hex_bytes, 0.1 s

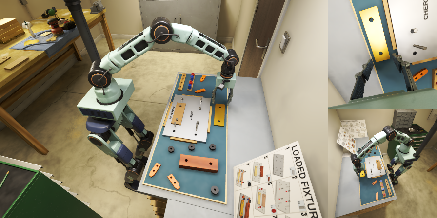R 280 730 748, 0 100 0, -97 0 25, 68. Base. Camera 786, -6 72 69, 100 8 0

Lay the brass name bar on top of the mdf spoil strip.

80580082780080080081E800800800
